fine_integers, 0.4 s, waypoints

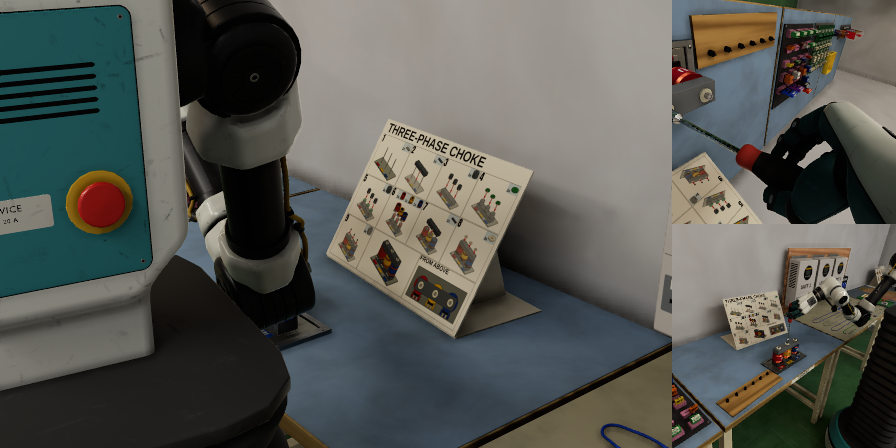R 534 -402 275, 27 -78 -56, 87 45 -21, 23, tips 15 24 124, 23 64 125, 5 60 125, -10 43 56, -22 42 51. Base. Camera -712 85 663, 83 -42 -35, -46 -89 -1
53433,-40154,27472,10819,20288,-8257,2279,1456,2449,12371,2311,6436,12524,521,6021,12506,-1000,4346,5566,-2192,4167,5052,0,0,0

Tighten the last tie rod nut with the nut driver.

53464,-40250,27472,13768,19114,-9660,780,1377,4937,11578,2125,4909,11967,541,4958,12030,-1012,4370,5557,-2139,4139,5070,-3,-5,2
